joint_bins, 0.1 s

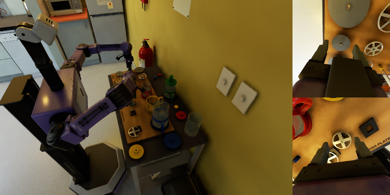R joints 117 -3 60 89 101 74 86, 425 89 40, 0 0 -100, -49 -87 0, 71. L joints 89 80 90 93 -56 -108 48, 483 479 53, 0 0 -100, 1 -100 0, 71. Torso joints 667. Base. Camera 322 -675 818, 18 69 -70, 96 -29 -3

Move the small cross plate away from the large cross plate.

128 128 128 128 128 128 128 193 128 128 128 128 128 128 128 193 128 128 128 128
